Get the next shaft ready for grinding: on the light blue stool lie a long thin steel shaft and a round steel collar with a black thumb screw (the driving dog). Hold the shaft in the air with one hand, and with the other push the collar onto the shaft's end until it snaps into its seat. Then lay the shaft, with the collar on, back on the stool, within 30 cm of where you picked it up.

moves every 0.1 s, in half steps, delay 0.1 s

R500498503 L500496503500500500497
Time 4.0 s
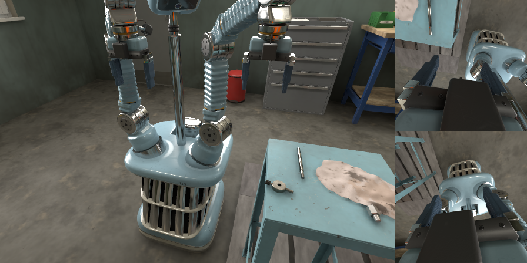C532 R453556404500600500404500529094e426539466 L545556391500600500404500529094e517538454

L504504499496500501500
L512516493490500503492
L523528484481500505500
L534540475472500507493
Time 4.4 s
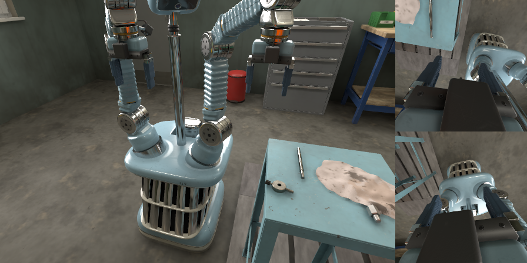C532 R453556404500600500404500529094e426539466 L547559390498600495404500529083e517538455

L540550470466500509500
L543554467465500511492
L543554467462500510500e500504526
L545554466462498510492
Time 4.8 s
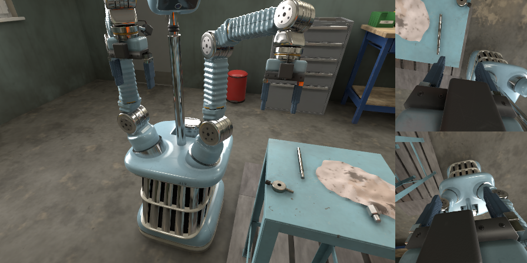C532 R453556404500600500404500529094e426539466 L554569384492596475404500530068e517539462

L544552469464498509500
L544552469464500509493
L543548470465500511500
L540546470466498509497
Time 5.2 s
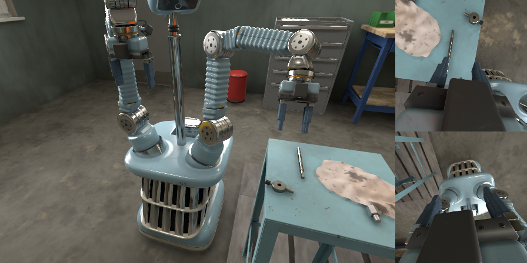C532 R453556404500600500404500529094e426539466 L565583375484583447404500529053e521540466

L534538475472498507500
L524526483478500505500
L514514491487500503500
hold
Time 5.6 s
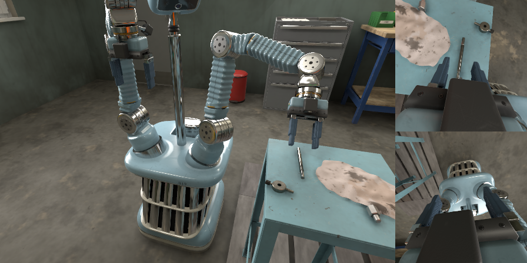C532 R453556404500600500404500529094e426539466 L572591370479572433404500529050e527540467

hold
hold
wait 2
L498492504
hold
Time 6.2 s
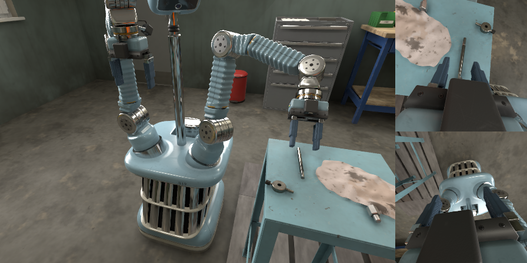C532 R453556404500600500404500529094e426539466 L572591370480571433404500529050e528540467

hold
hold
L497498500500500500478
L496500495
L495502494
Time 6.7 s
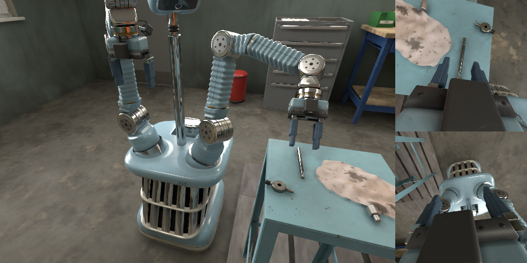C532 R453556404500600500404500529094e426539466 L572591370480571433404500529045e528540467

L495502494e496498493
L493502495
L495502494
L495502494
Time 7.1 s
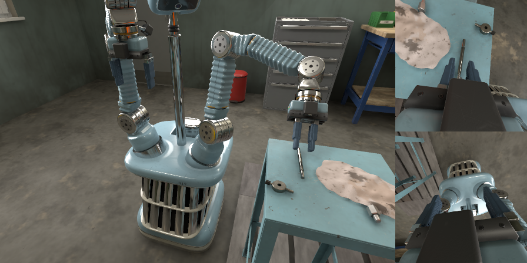C532 R453556404500600500404500529094e426539466 L571592369480571433404500529028e528540466

L495502494
L495502494497502500500
L495502494
L495502494
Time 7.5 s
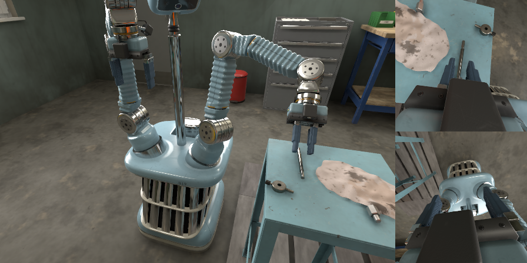C532 R453556404500600500404500529094e426539466 L570593367480571432404500529028e528540465

L494502492
L494502492
L495502494
L496504498
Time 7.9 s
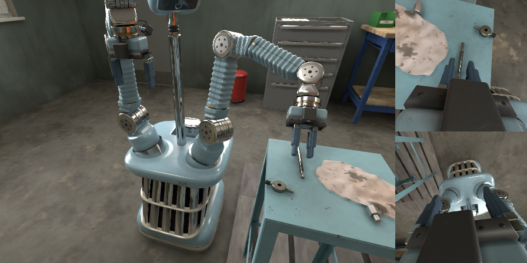C532 R453556404500600500404500529094e426539466 L569594365479570432404500530028e529540464

L497506500
L498506501
L500506503
L500506503
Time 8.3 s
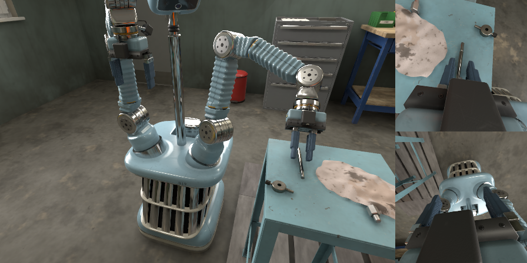C532 R453556404500600500404500529094e426539466 L569596364479570432404500530028e530540464

L498506501
L498506501
L498506501
L498496501
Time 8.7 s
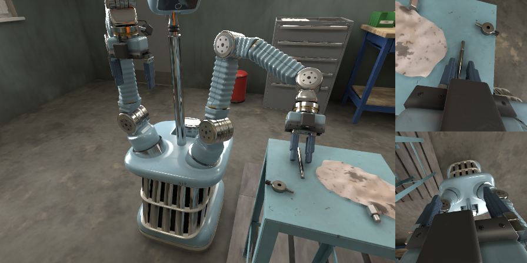C532 R453556404500600500404500529094e426539466 L569598364479570432404500530028e530540464

hold
hold
hold
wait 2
L500496503500500500472
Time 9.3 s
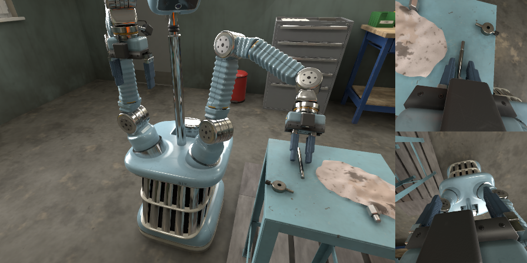C532 R453556404500600500404500529094e426539466 L569598364479570432404500530028e530540464

hold
hold
hold
L498494501
L498486501
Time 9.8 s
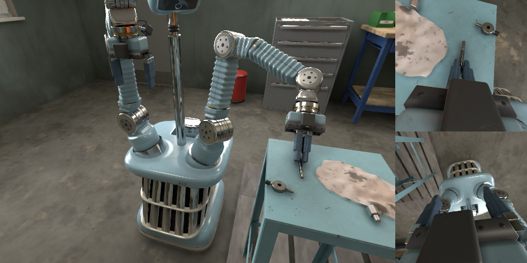C532 R453556404500600500404500529094e426539466 L569598364479570432404500530010e530540464

L497476503
L498464504
L500458503
L500462503
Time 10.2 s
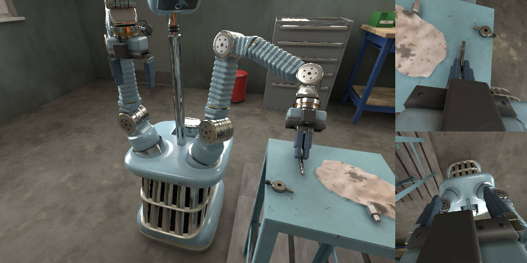C532 R453556404500600500404500529094e426539466 L569594364479570432404500530009e530540464

L498472501
L498482501
hold
hold
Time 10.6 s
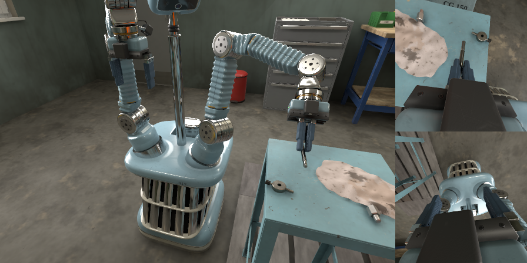C532 R453556404500600500404500529094e426539466 L569589364479570432404500529009e529540465

R514502491494496499500 L500478500506498498500
R532510479490490498494 L502458499512496495500
R555518466485484497500 L503436497517494496500
R571522454479480497494 L505426496520492496500
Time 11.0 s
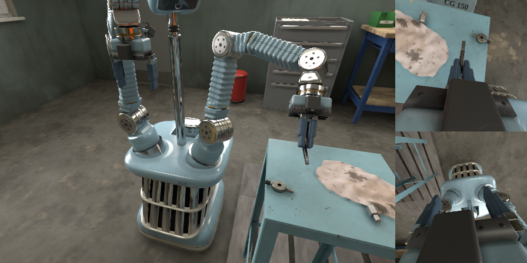C532 R456558401501600497403502526090e427539466 L569584364481574435404500528009e529540463

R581524447476478496500 L505434496517492496500
R584526444475476495496 L502452499513494497500
R585528443472476494500 L500472500507498499500
R586526445472476494495
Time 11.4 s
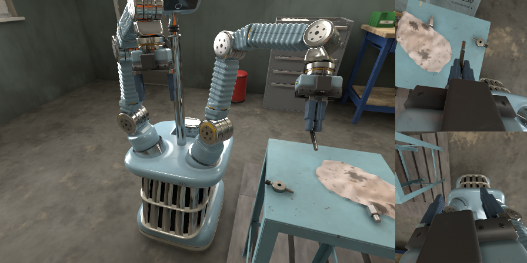C532 R473563390505598482401507510080e434541463 L570572363486582445403499523009e530539458

R589526445473476496500
R586524445475476495496
R584524444474476493500
R584524444472476494496e540514488
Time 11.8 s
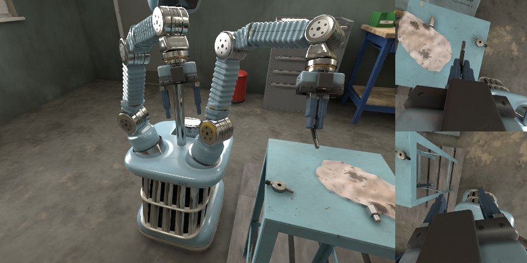C532 R490569380511594467401509493071e442543460 L570571363486583445403499523009e530539457

R588524446472476494500
R589524448474476493496
R586522445474476493500
R589522445473476496496
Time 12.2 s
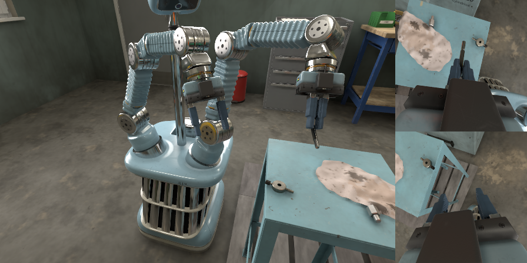C532 R511576366523585452405509471063e450547456 L570571363486583445403499523009e530539457

R589524445473476496500
R588522446474476493496
R583520450474476493500
R577518455475478495500
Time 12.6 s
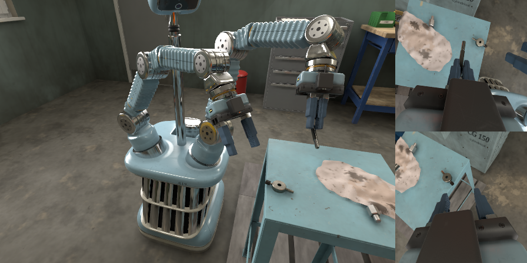C532 R528581355533576443410506456055e459554448 L570571363486583445403499523009e530539457

R557512466481484495500
R541508477487488497500
R520500489493494498500
R505498496
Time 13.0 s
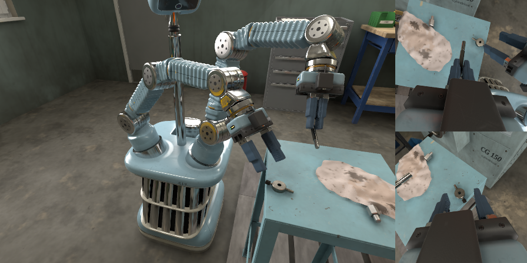C532 R543586346543565438418500443055e465561441 L570571363486583445403499523009e530539457

hold
R500496503
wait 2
R498494504
R497492505
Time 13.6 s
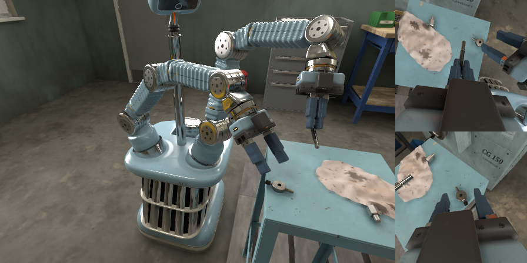C532 R544586345544565438418500442055e465561441 L570571363486583445403499523009e530539457

hold
hold
hold
R505508493500500500497
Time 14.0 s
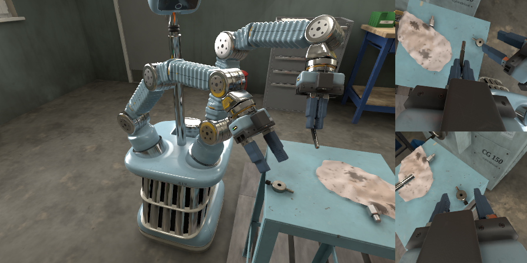C532 R544585346544564438418500442055e465561441 L570571363486583445403499523009e530539457

R513522487500500500495
R517532483
R517532483499500498500
R513528487
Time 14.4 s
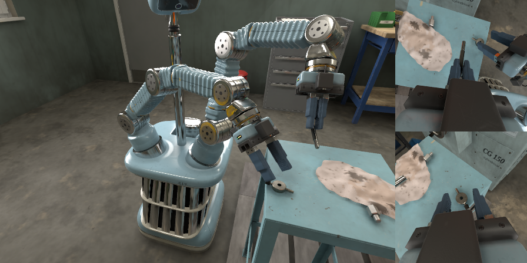C532 R547591343544565438418500442050e467564439 L570571363486583445403499523009e530539457

R506524495
R502520499
R500516500
R500508500
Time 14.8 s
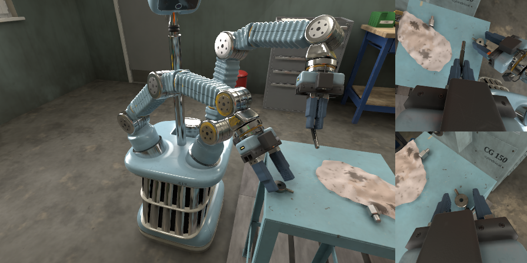C532 R548597341544564437418500442050e469567437 L570571363486583445403499523009e530539457

hold
hold
R498496504500500500460
R498496504500500500460
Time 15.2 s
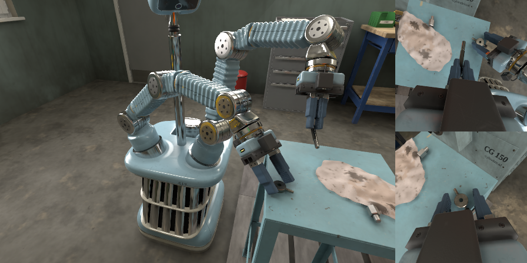C532 R548598341544564437418500442049e469567437 L570571363486583445403499523009e530539457

R498496501500500500460
R498496501500500500470
hold
hold
Re487500487
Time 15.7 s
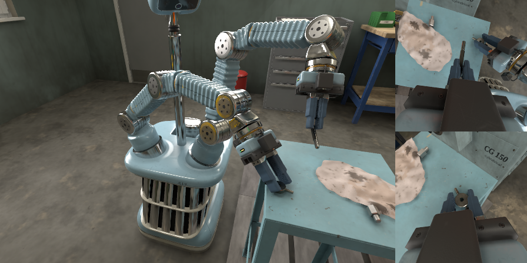C532 R548598341544564438418500442030e469567437 L570571363486583445403499523009e530539457

Re479500478
Re478502477
Re481504477
Re481506477
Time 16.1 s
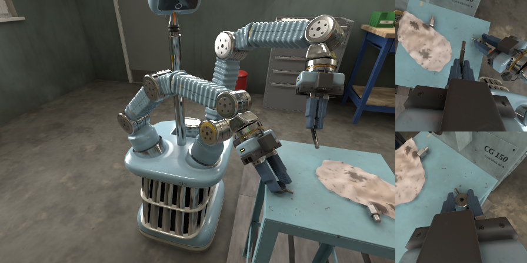C532 R548598341544564438418500442030e465567434 L570571363486583445403499523009e530539457

Re481506477
R497486503 L494498499502498499500
R498466504497500500500 L485500494506496498500
R495452512491498502500e495490509 L476500489512492498500
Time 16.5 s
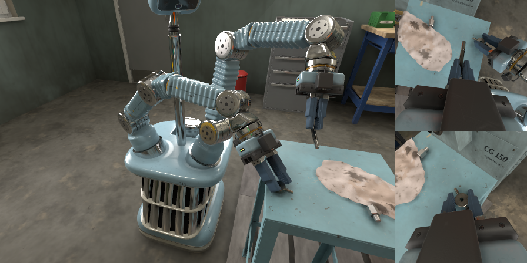C532 R548597341544564438418500442030e462567430 L570571362487583446403499522009e530539457

R489450524481498505500e483468527 L468502483516490500500e497498474
R484452537474496509500e475448549 L461504478520488502500
R480454545468494511500 L456506474521486501500
R477458547463492512500 L450506471523484499500
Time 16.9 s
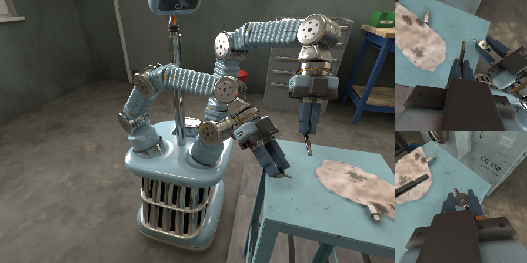C532 R546588345543558431420490441030e458560436 L563572359490589455401497515009e530539452

R477460547463492512500 L449508472524484501500
R478458549465494511500 L450508471524484501500
R478458549465494511500 L450506471523484499500
R478458549463494512500 L454504476521486501500
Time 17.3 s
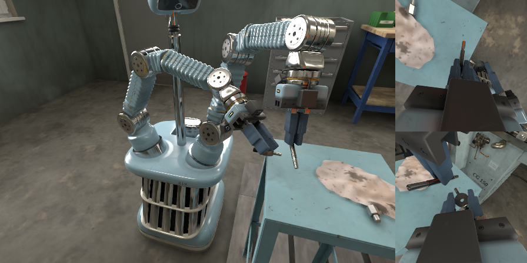C532 R542579355544541420425467442030e454549453 L553575352495596471400495502009e535540443

R479458551463496512500 L461504480518488500500
R487460544465496511500e515496581 L469502484514490501500
R494460531468496511500e511500551 L477500488508492501500
R507466512472496510500e514504520 L485498491504496499500
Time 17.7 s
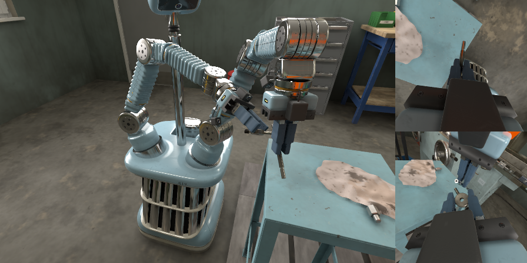C532 R538571365545522414431447450030e455546472 L545576347497599485400496492009e546545431

R523470497475496507500e516508492 L493498498502498499500
R531474485478496505500e517510473
R530476480483496504500e517512468 L500496503
R523482487487496503500
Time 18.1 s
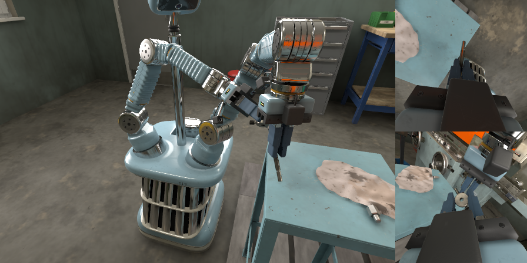C532 R542565364547509412436434460030e458547472 L543577346498599487401496490009e548547428

hold
hold
hold
R498496501
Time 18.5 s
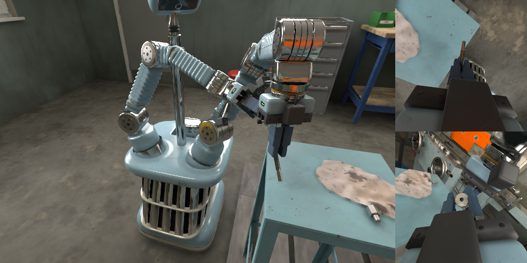C532 R545563362548505412438431462030e460548469 L543577346497599487401496490009e548547428

hold
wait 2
R497498503500502500500
R497500503
R497502500
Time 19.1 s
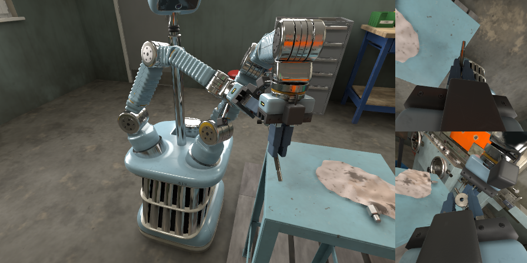C532 R545564362547505412438431462030e460548469 L543577346497599487401496490009e548547428

R497502497
R497502497
R497498500
R494498499
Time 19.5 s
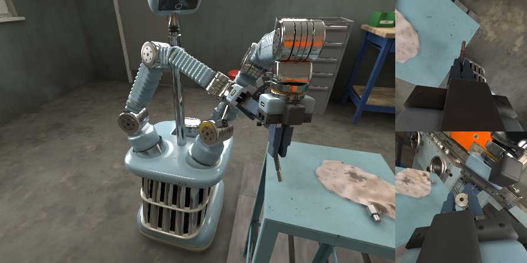C532 R544565362547505412438431463030e460548469 L543577345497599487401496490009e548547428

R493498501
R493498501
R496496501
R496498501502496496500
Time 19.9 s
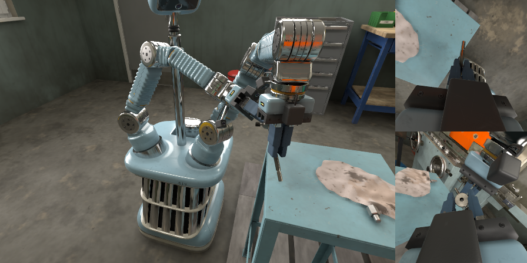C532 R544565361548505412438431462030e459548468 L543577346498599487401496490010e548547428

R494498499502490490500
R496498498503484487500
R497496500501480486500
R498498501501484486500
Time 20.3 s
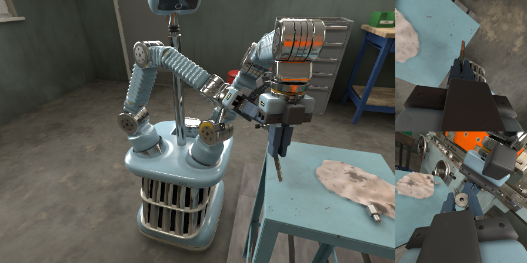C532 R543565361555503417437437456030e454546464 L543577346497599487401496489010e548547428

R498498501501486489500
R500498500499490493500
R499498498
R500500497
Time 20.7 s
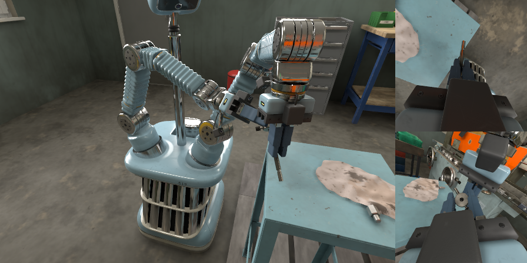C532 R543566360562499422436441450030e447546456 L543577346497599487401496490010e548547428

R500500497
R499502496
R499502496
R499502496
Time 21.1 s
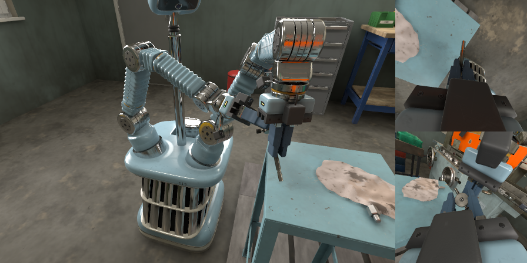C532 R543567359562499422436441450030e447546455 L543577346497599487401496490010e548547428

R499500496
R499500496
hold
R497500500
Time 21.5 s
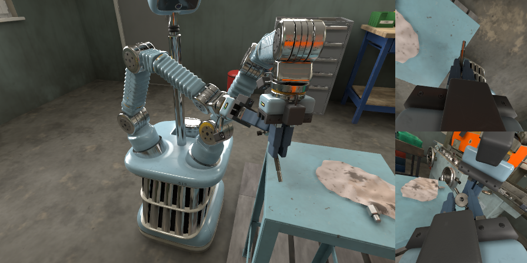C532 R544567358563499422437441450030e447547453 L543577345497599487401496490010e548547428

R497496503
R497494505
R498492507
R498492507
R498492507500500500500
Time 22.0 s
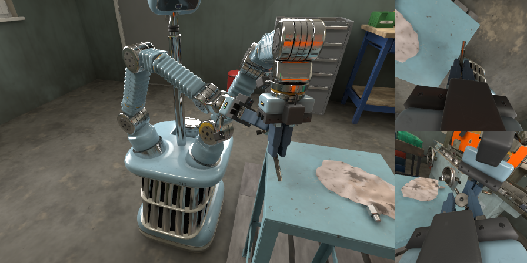C532 R543567359562499422437441450030e447546454 L543577346497599487401496490009e548547428

L500498500500500500500
L500498500
hold
R498496504
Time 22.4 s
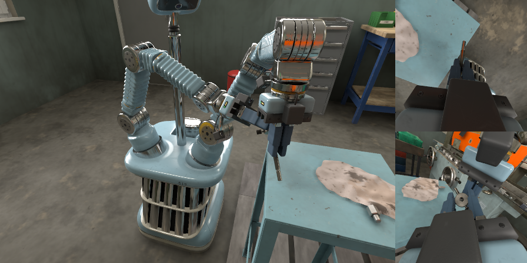C532 R543567359562500422437441450030e447546454 L543576346497599488401496490009e548547428

R498498501500500500520
hold
hold
hold
hold
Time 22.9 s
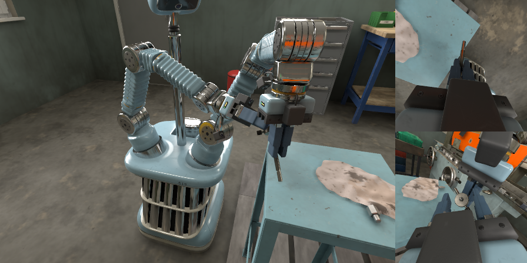C532 R543567359563500422437441449050e447546454 L543577346497599487401496490009e548547428

R490498510
R479498525
R469494541e473482530
R459492554e463478540
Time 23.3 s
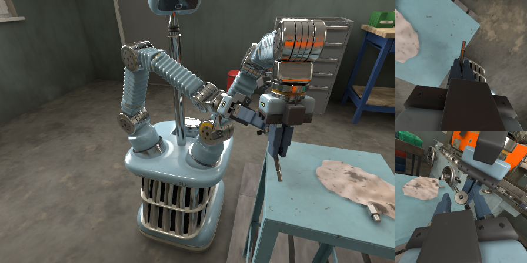C532 R541567361562500422437441450050e444545455 L543577346497599487401496490009e548547428

R449486557e450478543 L505498506497502500500
R439478555e439480545 L514502514489504499500
R435468556e431482549 L526506522479506499500
R433462555 L537508529470508498500
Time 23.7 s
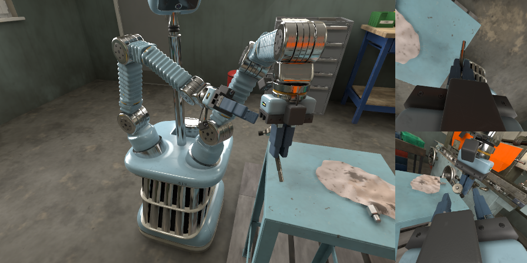C532 R531565372563499422437441450050e433540465 L545578347497599484400496492009e545544432

R434460552 L548510533466510497500
R435462550 L553510537463512496500
R445468543 L554516538463510496500
R459476531 L554526541465510498500
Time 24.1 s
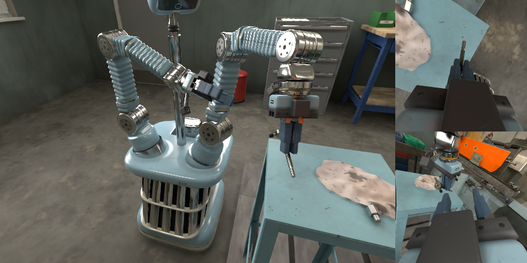C532 R517557383563499422437441450050e417538475 L554581353496592461400496500009e528539450

R476486517 L551536541469508497500
R491492508 L550546539475508497500
L539544532482506497500
L525534521490502498500e501502514
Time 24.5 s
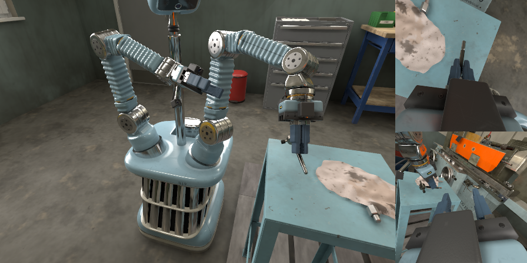C532 R511554387563500422437441450050e410539478 L565589361495580440400499507009e525539463

L510524512496500498500e498500504
L502520506e502500499
L500514503
hold
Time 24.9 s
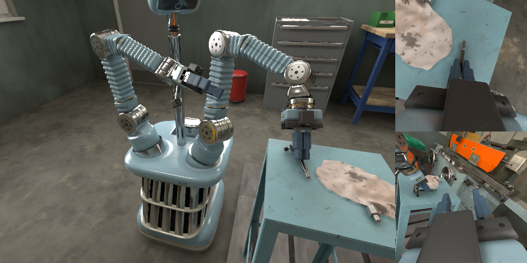C532 R511554387563500422437441450050e410539478 L569596364495577436400500509009e526540465

hold
L498496501500500500500
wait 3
L498496501500500500521
hold
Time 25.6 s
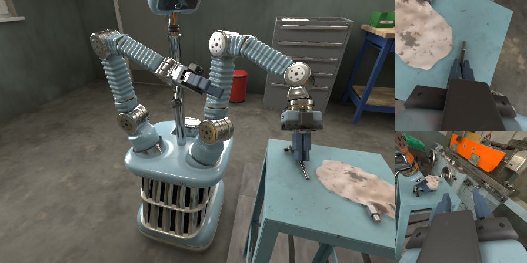C532 R511554387562500422437441450050e410539478 L569597363495577436400500509010e526540465

hold
hold
L500496503
L498482507
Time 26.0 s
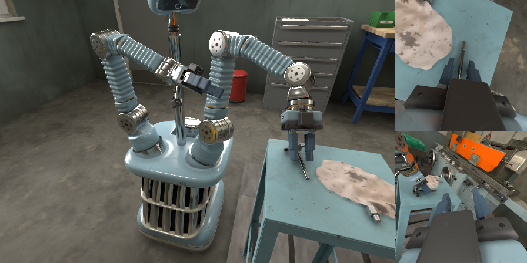C532 R511554387562500422437441450050e410539478 L569597363495577436400500509031e526540465

L499466511500500500504
L499446521
L501432530500500500517
L502424547
